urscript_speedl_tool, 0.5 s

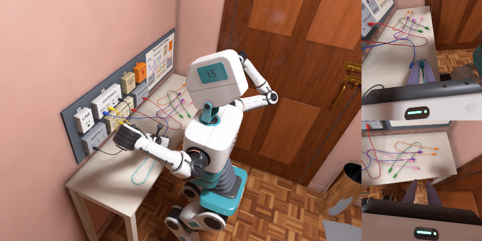R 291 887 1420, -38 87 32, 65 1 76, 31. L -29 1046 1036, 25 61 75, 95 -1 -31, 14. Base. Camera 1117, 4 66 75, 100 -6 0

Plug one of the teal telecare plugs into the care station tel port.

speedl(in_tool([0.000, 0.000, 0.000, 0.00, 0.00, 0.00]), a=5) # right
rq_move(194) # right
speedl(in_tool([0.036, -0.058, -0.020, 0.58, 0.00, -0.43]), a=5) # left
rq_move(255) # left
set_base([0.000, 0.000, 0.000])
